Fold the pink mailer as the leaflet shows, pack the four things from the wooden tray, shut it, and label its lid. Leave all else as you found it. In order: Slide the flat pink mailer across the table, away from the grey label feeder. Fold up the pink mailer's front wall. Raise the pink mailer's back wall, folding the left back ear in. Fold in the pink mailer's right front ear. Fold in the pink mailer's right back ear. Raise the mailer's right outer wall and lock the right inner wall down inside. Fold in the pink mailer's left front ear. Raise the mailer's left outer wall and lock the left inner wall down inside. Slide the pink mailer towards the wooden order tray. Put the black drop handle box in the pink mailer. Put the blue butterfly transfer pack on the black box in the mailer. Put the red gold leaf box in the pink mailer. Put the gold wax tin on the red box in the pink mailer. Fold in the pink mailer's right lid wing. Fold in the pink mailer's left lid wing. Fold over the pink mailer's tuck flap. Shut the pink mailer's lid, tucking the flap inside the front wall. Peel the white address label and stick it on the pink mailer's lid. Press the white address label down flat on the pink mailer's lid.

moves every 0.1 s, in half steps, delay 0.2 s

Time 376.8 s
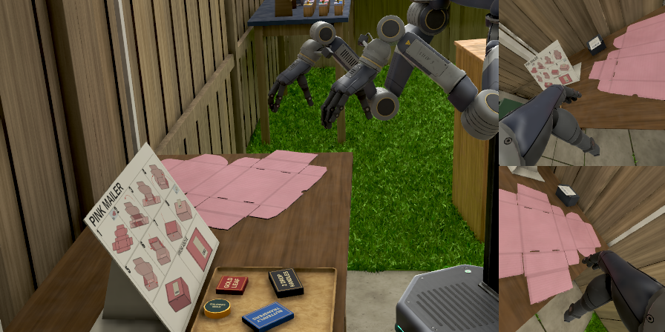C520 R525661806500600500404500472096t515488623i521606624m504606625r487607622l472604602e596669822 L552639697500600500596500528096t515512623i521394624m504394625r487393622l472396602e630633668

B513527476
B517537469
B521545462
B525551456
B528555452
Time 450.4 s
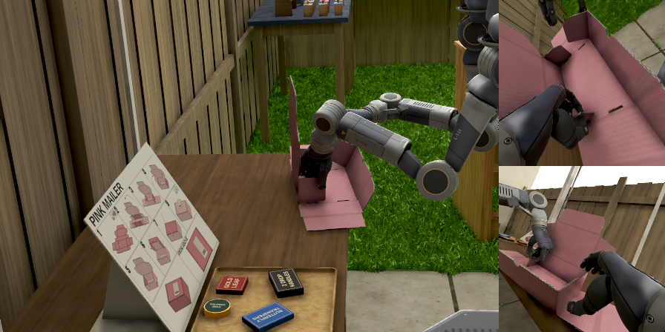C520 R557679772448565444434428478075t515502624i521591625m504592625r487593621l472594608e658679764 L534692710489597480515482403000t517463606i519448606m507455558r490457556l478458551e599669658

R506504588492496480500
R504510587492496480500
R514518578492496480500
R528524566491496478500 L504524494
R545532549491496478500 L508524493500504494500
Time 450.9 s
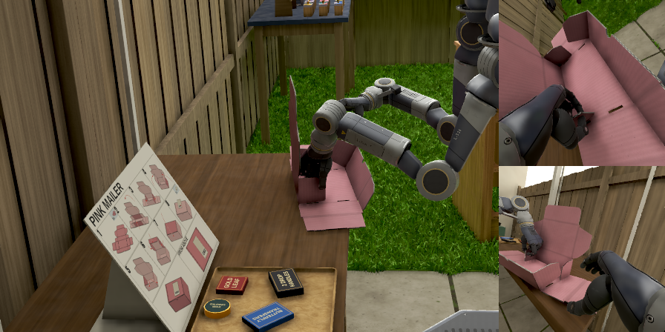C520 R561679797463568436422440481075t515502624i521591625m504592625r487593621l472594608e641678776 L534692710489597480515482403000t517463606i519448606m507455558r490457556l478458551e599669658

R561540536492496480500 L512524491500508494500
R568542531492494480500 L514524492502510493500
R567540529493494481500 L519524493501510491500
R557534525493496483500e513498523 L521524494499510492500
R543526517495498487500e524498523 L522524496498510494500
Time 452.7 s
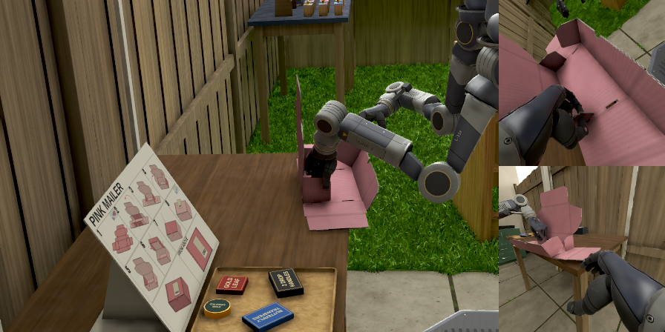C520 R585694814488566425409462482075t515502624i521591625m504592625r487593621l472594608e641675789 L538692709486597483500482402000t516463606i519448606m507455558r490457556l478458551e600669657

hold
R500500500
hold
R487504501502496499500 L512524497
R465512505503492501500 L507524497
R447518508503488501500 L504524499
R441520508504486500500 L500524500
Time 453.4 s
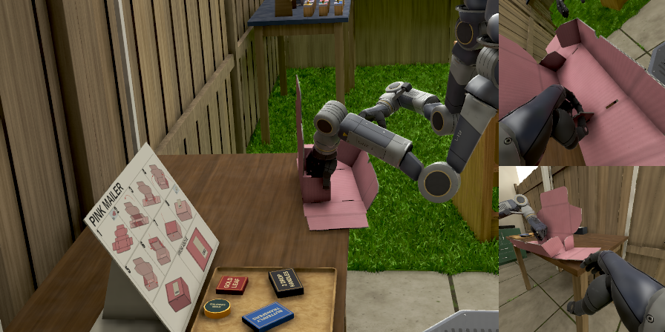C520 R584695814488566426409463481075t515502624i521591625m504592625r487593621l472594608e641675790 L538692709486597483500482402000t516463606i519448606m507455558r490457556l478458551e600669657

R444520500505488502500 L499524498
R451522489505488502500 L499524498
R464518480504490500500
R483506472
R495496470
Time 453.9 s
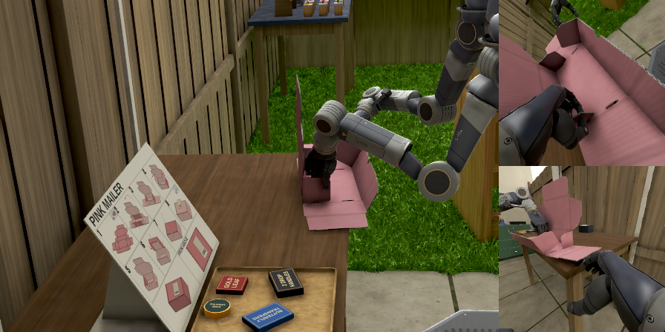C520 R571700815497568427413462469075t515502624i521591625m504592625r487593621l472594608e632669799 L538692709486597482499482402000t516463606i519448606m507455558r490457556l478458551e600669657

R500486472
R499480475
R496476474
R495470483i501501500
R494468485
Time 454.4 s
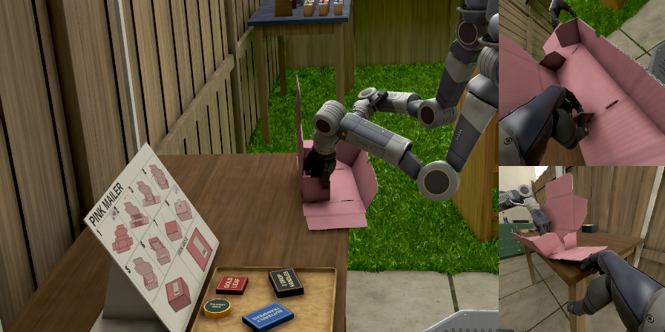C520 R568699809498569427413462467075t515502624i521591626m504592625r487593621l472594608e633671795 L537692709486597482499482402000t516463606i519449605m507455558r490457556l478458551e599669657

R494468479502504499500t500497500i500505499m500502500r500502500l500502499
R492466469503510501500
R492464458503514501500t500495500i500508499m500505500r500505500l500504498
R491462456503514501500i500506500
R491468456506514504500t500496500i500506500m500504500r500504500l500503499
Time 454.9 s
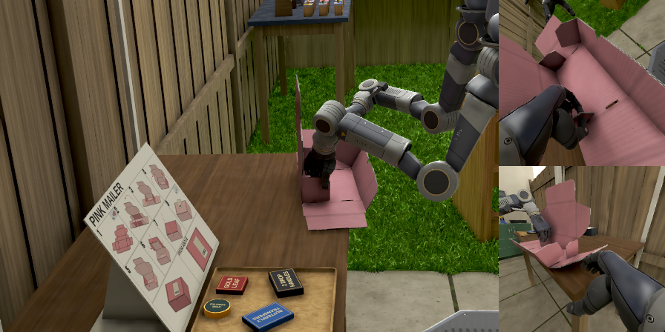C520 R567690803495570429412463470079t515500624i521594625m504593625r487594621l472595607e635674789 L537692709486597482499482402000t516463606i519449605m507455558r490457556l478458551e599669657

R493478460507514506500l500501500
R493484460507514508500t500497500i501504500m500503500r500503500l500502499
R493486460508514510500
R494490468507510508500
R496494484i501500500
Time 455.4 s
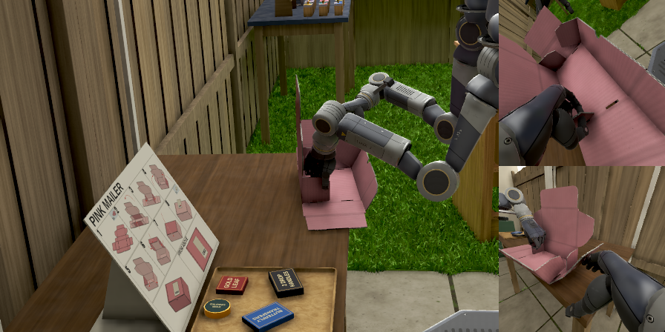C520 R564682792482573434410460480091t515494624i520602625m504599625r487599621l472599605e642678778 L537692709486597482499482402000t516463606i519449605m507455558r490457556l478458551e599669657

hold
Ri501499500
hold
Ri501499500
Ri501499500
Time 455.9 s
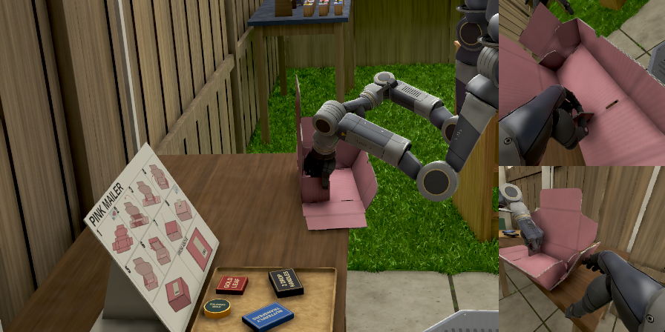C520 R563681788477574437411458483094t515493624i521603625m504600625r487601621l472598606e646679774 L537692709486597482499482402000t516463606i519449605m507455558r490457556l478458551e599669657

R499502498i501498500
hold
hold
hold
L500512496
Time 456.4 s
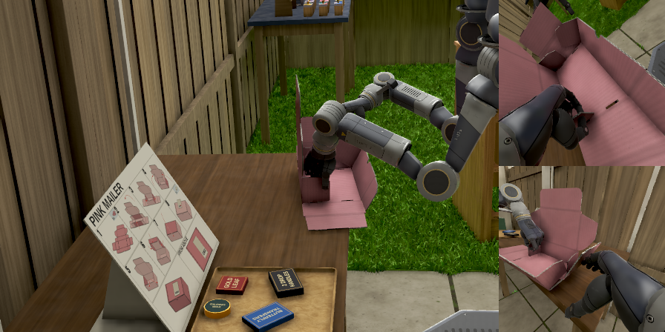C520 R563681788477574437411458483092t515493624i521600625m504600625r487601621l472598606e646679774 L537692709486597482499482402000t516463606i519449605m507455558r490457556l478458551e599669657

R499500496500502500500t500499500i501501500m500501500r500501500l500503499 L499502496
R499498481504508500500 L499502498
R502494463509514501500t500498500i500502500m500502500r500502500l500503498
R505492453510518503500i500502500m500502500
R505494453510520503500t500498500i500502500m500503500r500503500l500502499
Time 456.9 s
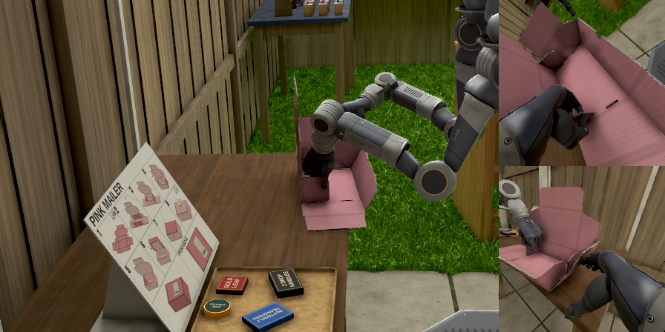C520 R563681786474576440410458486094t515492624i521601625m504601625r487602621l472600604e648679772 L537692709487598482499482402000t516463606i519448606m507455559r490457556l478458551e598668657

R503494454510520503500i501503499l500500501
R502494456510518503500t500498500i501503499m500502500r500502500l500501500
R502496456510518503500i501503499l500501499
R503496458510520503500i501503499m500502500r500501500
R504496466507524502500i501501499 L502510499
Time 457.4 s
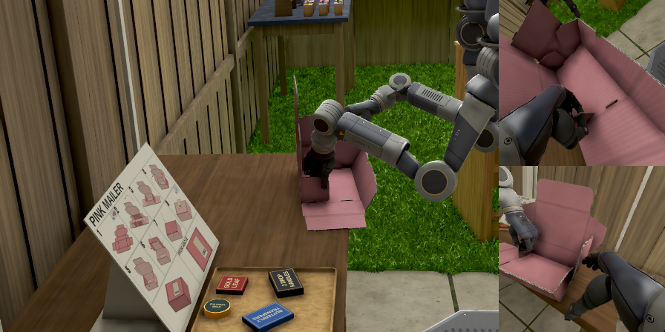C520 R563679774463580453410457499096t515490624i521604624m504604625r487605622l472602604e662679761 L537692709487598482499482402000t516463606i519448606m507455559r490457556l478458551e598668657

R503498475502528499500t500499500i501500500r500501500 L504516499
R503500480500530500500i501499500l500501500 L504520499
R501502480500528500500t500502501i501495502m500498500r500498500l500499501e541480473 L504524499
R499500486501520502500i501493502
R494498491501510504500t500503501i501493503m500496500r500496500l500497502 L503524497
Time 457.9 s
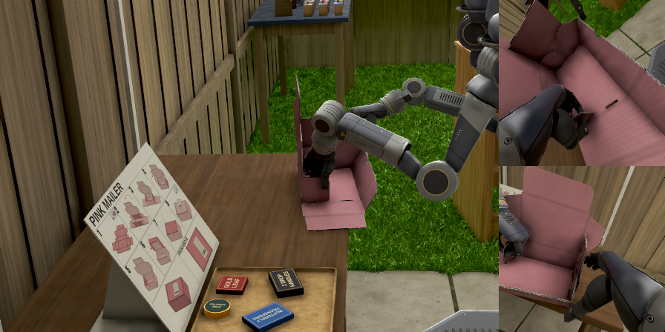C520 R563679767452581467412457520096t515488623i521605624m504606625r487606621l472604602e677675754 L537692709486597483499482402000t516463606i519449606m507455559r490457556l478458551e599668657

R494502496501506504500t500503501m500499500
R494502496501504504500t500511502i500491501m500496500r500496500l500497502
R494502496503504503500t500522504i500486501m500494501
R491502495503504503500t501535502i500480501m500490501r500494500l500495502
R493504494501506504500t501538499i501479500m500490500l500496502
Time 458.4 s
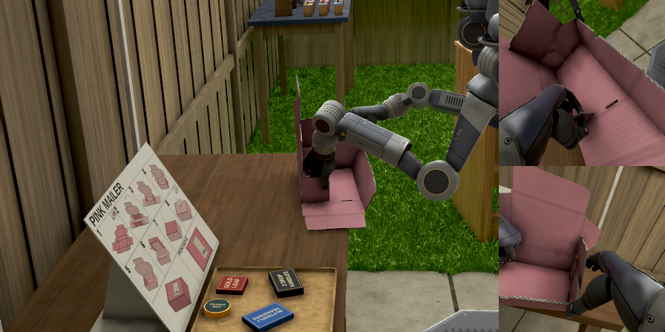C520 R562678766446580473416453528088t515496625i520597626m504601625r487601621l472600605e682672751 L537692709486597482499482402000t516463606i519449606m507455559r490457556l478458551e599668657

R494504496501506504500t501530497i501482500
R494506496503504503500t501517495i501485498m500493499r500494500l500495502
R491504495503504503500t502520491i501471495m500478498r500490500l500493503
R490502495501506504500t502511494i501479496m500483498r500493500
R491502493501504504500t501498498i501491498m500490499r500490500l500490501
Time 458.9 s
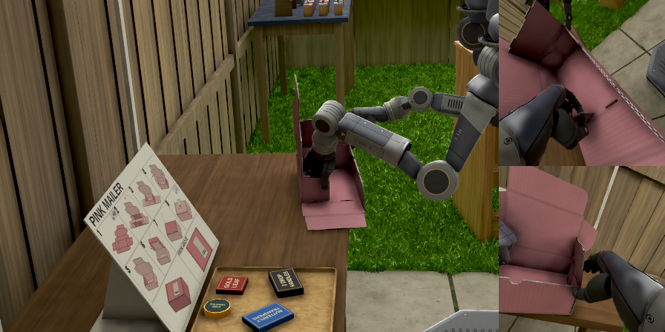C520 R561678766441578478420449532041t515528626i519580626m504588625r487593621l472594608e684671749 L537692709486597482499482402000t516463606i519449606m507455559r490457556l478458551e599668657

R492504490503504503500t500480500i502511499m500511501r500498500l501498500
R492506490503504501500t500476501i502517500m500516502r500503500l500503499
R493506492t500475500i502519500m500513501l501504500
R495504498500500500500t500488500i502513500
Rt500498500i502507500l500501500
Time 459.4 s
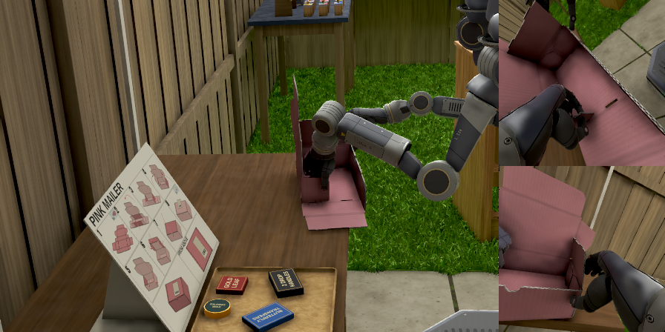C520 R559677765437576483424445536061t515509625i520585625m504586626r487587622l472589609e684669746 L537692709486597483499482402000t516463606i520449605m507455559r490457556l478458551e599668657

Rt500503500i501503500
Rt501506500i500496500m500499499
Rt501508501i499493501m500498500r500495500l500496500
Rm500498500
R498502501t500506500i500494500m500497500r500495500l500496500
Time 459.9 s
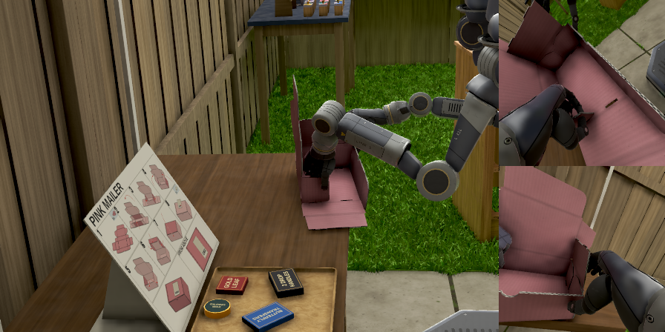C520 R559678765437576483424445536072t515504624i521593625m504588625r487589621l472591609e684669746 L537692709486597482499482402000t516463606i520449605m507455559r490457556l478458551e599668657

Ri500495500
hold
Rt500505500i500495500m500498500r500497500l500497500
Rt500506500i500494500m500498500
R497500497504492500500t500505500r500498500
R496500495510480503500t500501500i501497500m500501500r500502500l500502500
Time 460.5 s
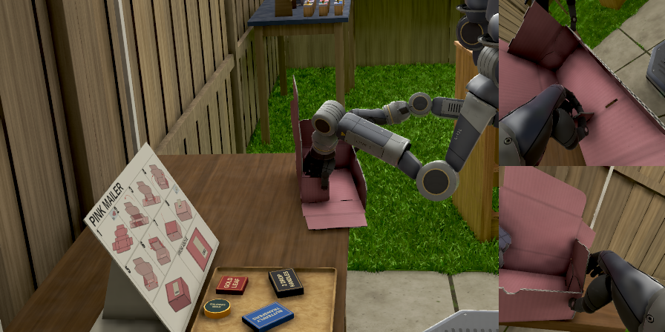C520 R559678765437576483424445536063t515509625i521589625m504584625r487583622l472585609e684670746 L537692709486597482499482402000t516463606i520449605m507455559r490457556l478458551e599668657

R496500491515474505500t500498499i501497500r500504500
R496500489515472505500
R492502486517474500500i502496500l500502500
R493504481519478495500l500502500
R495508481522482489500i503496500
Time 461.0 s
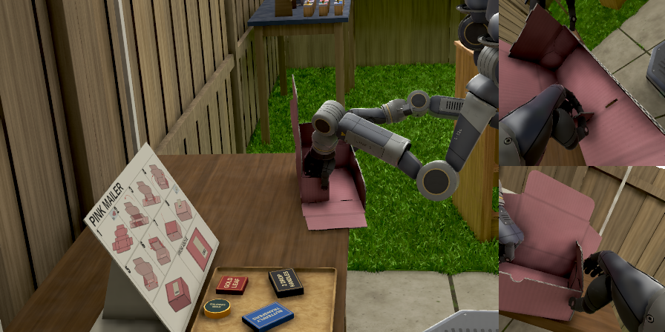C520 R558677764438576480422440518061t515509624i519587625m504584625r487584622l472585609e684672755 L537692709486597482499482402000t516463606i520449605m507455559r490457556l478458551e599668657

R495510481523484487500t499501501i503496501
R493510481522486485500i503497501r500501500l500501500
R493512481522488480500i504497501
R492514484524490478500t500501500i504498500m500501500r500501500
R492514486525492477500t501501500
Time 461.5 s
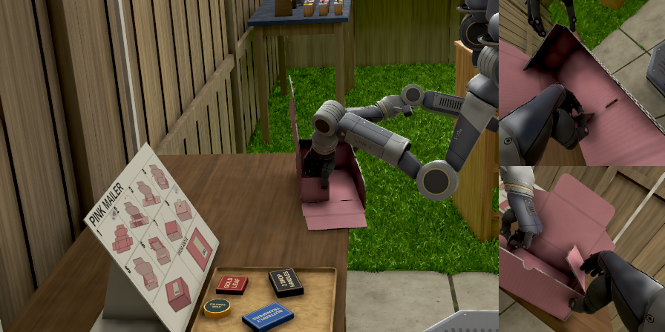C520 R557678762446583487416446495062t514508624i519585625m504584625r487585622l472587609e677675760 L537692709486597482499482402000t516464606i520449605m507455559r490457556l478458551e599668657

R494514490521496481500
Ri501498500
R499508496502498495500
Rt501502500i501499500
Ri500499500
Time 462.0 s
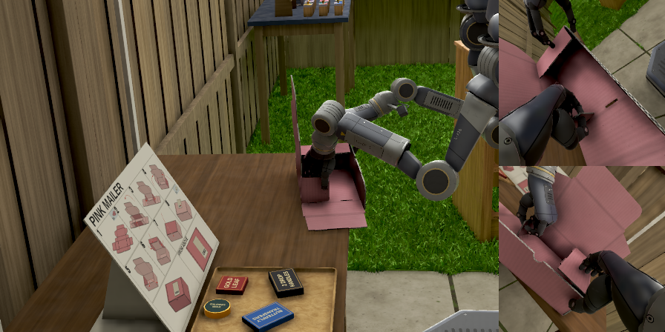C520 R556680760460591500410460483063t514507624i522585625m504585625r487586622l472588609e669678764 L537692709486597482499482402000t516464606i520449605m507455559r490457556l478458551e599668657

R498508501501496497500t502499500i500502500m500503500r500503500l501500500
R495508504503488497500i500503501m500504501
R494508507504484494500t501495500i500506501m501507501r500505500l501502500
R493508509506482493500t500495500i500506500m500504500
R494508511506482493500t499493500i499507500m500505500r500505500l500505499
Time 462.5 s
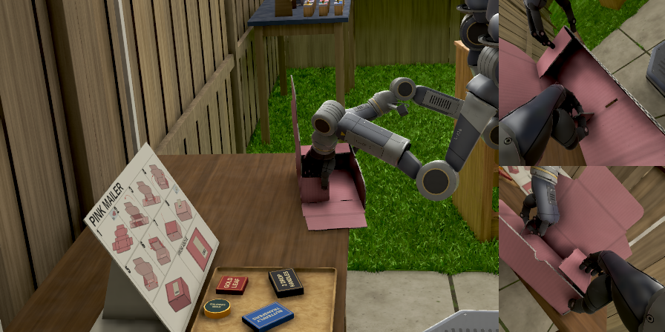C520 R556680760460592498411461478066t516506624i522587625m504588625r487588622l473588609e667678764 L537692709486597482499482402000t516464606i520449605m507455559r490457556l478458551e599668657

R494508511506482493500t499495500i499506500l499505498
R494510511506482493500t499493500i499507500m500506500r500505500l499506497
R494510511506480493500i499505499m500505500
R491510510503482497500t500503500i500500499m500499500r501500500l499503499
R487510505500484500500t500517501i500492501m500493500
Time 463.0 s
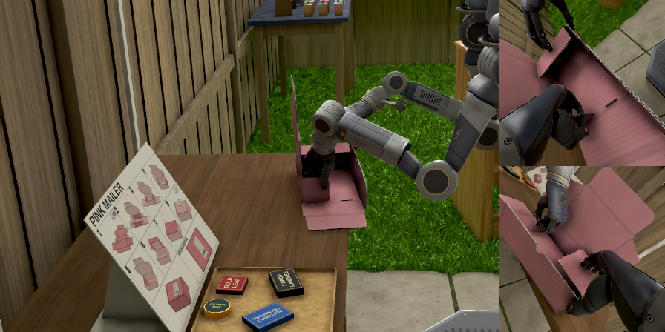C520 R555680762464593496415465461084t516497624i521597626m504595625r487594622l473592608e660679766 L537692709486597482499482402000t516464606i520449605m507455559r490457556l478458551e599668657

R484510504499486503500t501528500i500486502m500490500r500496500l499500500
R484510504498486505500t502538496i499480501m500488500r500496500l500498501
R484508504498486505500t503539493i499479500m500488500r500496500l500497501
R484508502498486505500t504530493i499482499m500487499r500497500l501497501
R482508498496484506500i500482497m500486499r500489500l500490501
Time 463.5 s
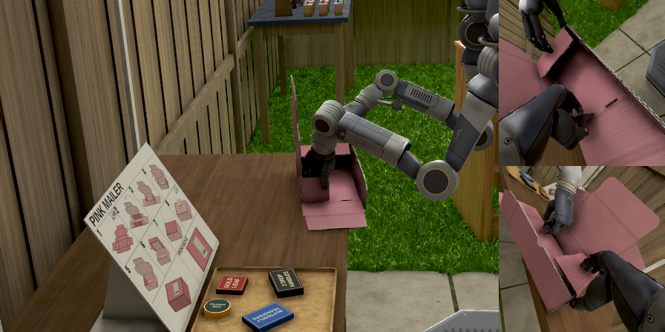C520 R552681763462592490424463447061t513514625i521590627m504590625r488592622l472594608e655679768 L537692709486597482499482402000t516464606i520449605m507455559r490457556l478458551e599668657

R482508498496486506500t506513497i500488498r500485500l500485501
R481510497498486505500t503505499i500497500m500497500r500495500l500496501
R481510497498486505500t500499500i500506501m500505500r500509500l500509499
R483512496497482508500t500502500i500505501m500504500r500510500l501507499
R481512497497474510500t500501501i500505501m500505501r500507500l500506499
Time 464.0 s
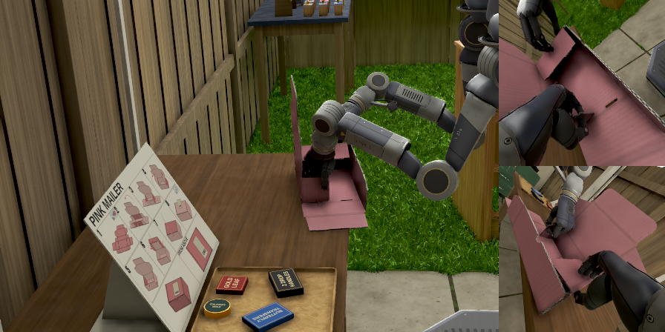C520 R548681764457588482435456438036t511525623i521575625m504577624r488579622l472580610e650679770 L537692709486597482499482402000t516464606i520449605m507455559r490457556l478458551e599668657

R481510497501470513500t501503500i500501500m500501500r500501500l500501499
R481508497501470513500t501502500i500502500m500502500r500502500l500503499
R484508498499470513500i500502500m500500499r500501500l500501500
R482508498499468513500t502503500m500498500r500498500l499500499
R481506497500468515500t502506499i500500501m500494500r500494500l499498500
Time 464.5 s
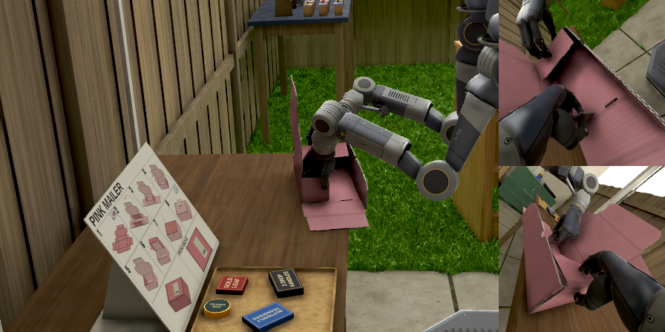C520 R543682763454583470457449426045t509521624i521581626m504583625r488589622l473588609e642678774 L537692709486597482499482402000t516464606i520449605m507455559r490457556l478458551e599668657

R481506497501468514500t506500500i500503499m500498501r500497500
R485508495507474512500i500504499m500501501r500492500l500493500 L504520499
R491510493520484507500t504507499i500500499m500501500 L502516499
R496512491527492504500t500508499 L502510499
R500512489532494505500 L499504498
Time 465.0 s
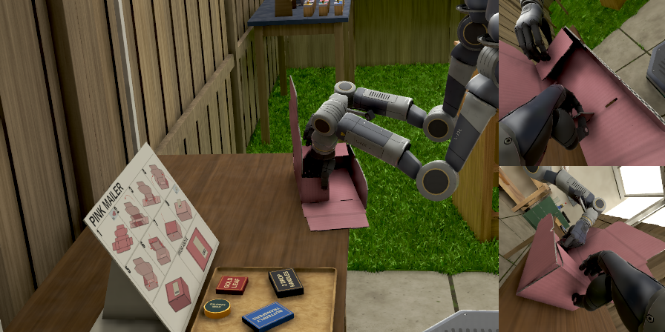C520 R539683763453577458486446417049t513518624i521585626m504580625r488585622l472585609e631675781 L537692709486597482499482402000t517464606i520449605m507455559r490457556l478458551e599668657

R499514487532492505500t498507499 L499502498
R499516487532492505500t498506499
R499516492528494506500
R500516496523496508500i501499500 L503502501
R502518499519498510500t499506499i501497500m500499500r500499500
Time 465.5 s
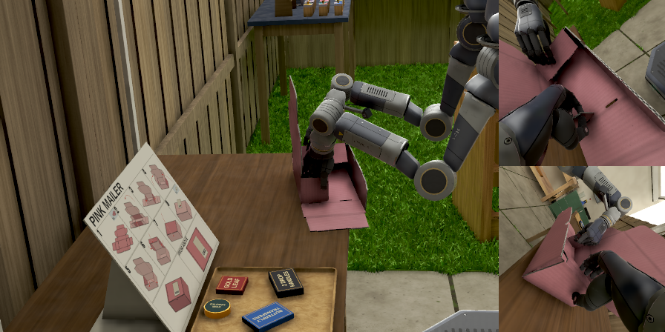C520 R538685762451584477495471405046t513521624i521584625m504580625r488580622l472581609e629674781 L536692709488598482499482402000t517464606i519449606m507454560r490457556l478458551e598668657

R503520501515498511500t499507499
R501518502512498508500t500508499i501496500m500498500l500499500
Rt501509499i501496500m500497500r500498500
Rt501509499i501495500l500498500
Rt501510499i500494500m500497500r500498500l500498500
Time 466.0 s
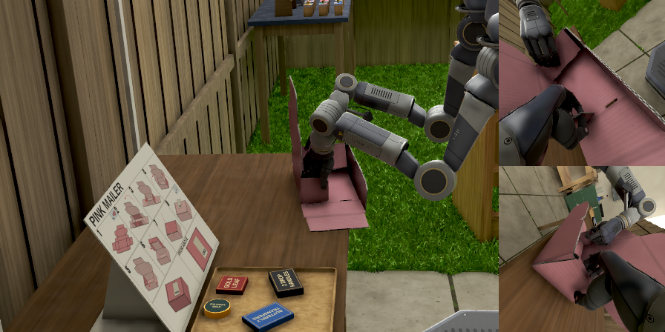C520 R538688762444582489499486401041t511524623i521582625m504579625r488579622l472581609e632675780 L536692709488598482499482402000t517464606i519449606m507454561r490457556l478458551e598668657

Rt501512498i500493500m500497500r500498500l500498500
Rt502513497i500493499m500497499r500498500l500498500
Rt502515497i500492499m500496500r500497500l500497500
R502506495500500500500t502516496i500492499
R501508497505500502500t502517496i499492499m500497500r500498500
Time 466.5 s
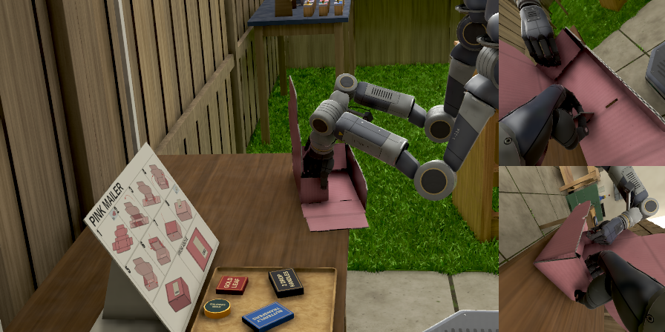C520 R538688763444582490499487401035t510527623i522579626m504574624r488576622l472578609e632675780 L536692709488598482499482402000t517464606i519449606m507454561r490457556l478458551e598668657

R502510499508500503500t503518495i499492499m500496499r500498500l500498500
R503512501510500505500t504518495i499491499m500495499r500497500l500497500
R503514501510500505500t504517495i500491499m500495499
R502512499t505517495i500492498m500494499r500497500l500497500
R501510497502496499500t505517495i500492498m500494499r500497500l500497500
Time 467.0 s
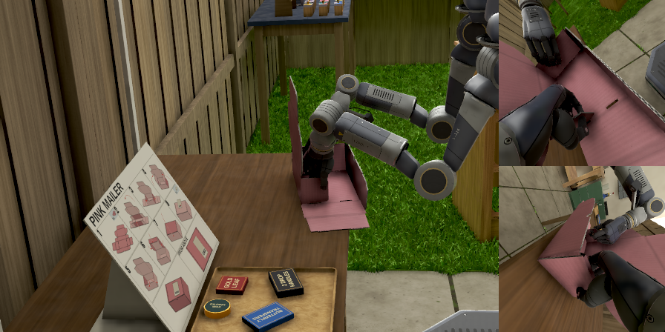C520 R537689764441580494499492400022t509534622i521572625m504570624r488572622l472574609e633676779 L536692709488598482499482402000t517464607i519449606m507454561r490457556l478458551e598668657

R501510497t506517494
R501510497499496498500t506517494i499494499m500495498r500498500l500498500
R501508497499496496500t506518494i499495499m500494498r500498500l500498500
R500508496499494496500t506517494i499495499m500494498
R502508495t506517493i500494498m500493498r500498500l501497500
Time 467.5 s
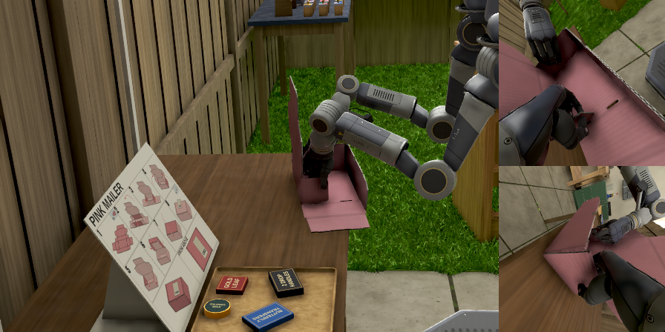C520 R537690765440579495500494400009t509541620i521564623m504565623r488568622l472570609e633676780 L536692709488598482499482402000t517464607i519449606m507455562r490457556l478458551e598668657

R503508497499496498500t505517493i500494498m500493498r500497500
Rt506518492i500493498m500492497
Rt506520492i500493498m500492497l500499500
Rt506521491i500491498m501491497l500499500
Rt506522490m501490496r500494498
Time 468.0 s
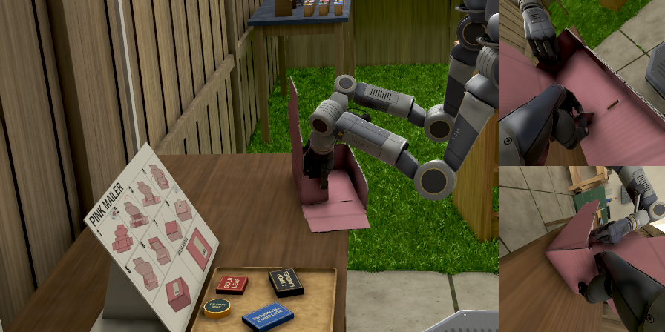C520 R537690766440580492504493400004t510544621i521562623m504563624r488565622l473567609e632675781 L536692709488598482499482402000t517464607i519448606m507455562r490457556l478458551e598668657

Rt507523489i499489497m501489496l500498500
Rt507525488i499489496m500488495r500494498
Rt507526487i499489496
Rt507527486i500488496l500498500 Lt503477484i504516486
Rt507528485r501494498
Rm500488494
hold
R501500497
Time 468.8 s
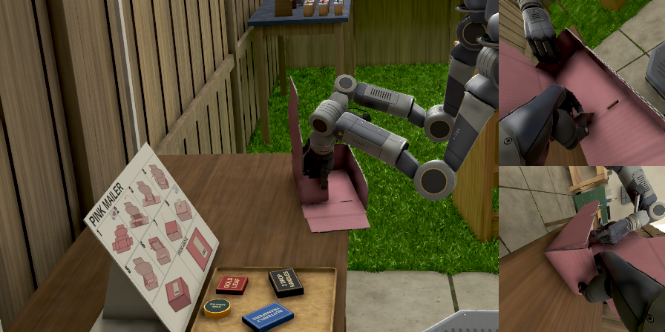C520 R537690765440580492504493400003t510544621i522561624m504562624r488563622l472565609e632675781 L536692709488598482499482402000t517464607i519448606m507455562r490457556l478458551e598668657

R501492497
R502490499
hold
R502496499
Rt507528485l500498500
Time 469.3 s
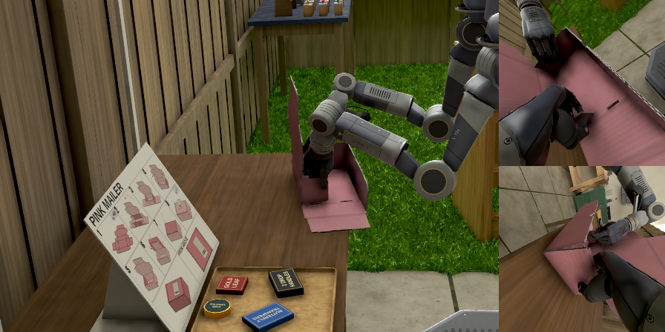C520 R537689765441580492504493400003t510544621i522561624m503562624r488563622l473565609e631675781 L536692709488598482499482402000t517464607i519448606m507455563r490457556l478458551e598668657

hold
hold
R502516499t506525488i499491497m501489495
R502534499t504518492i499495498m501490496r500495498
R502542499t504514495i499497499m501492497r500496498l501499500
R502554499500500496500t508515494m500497500r500497499l500499500
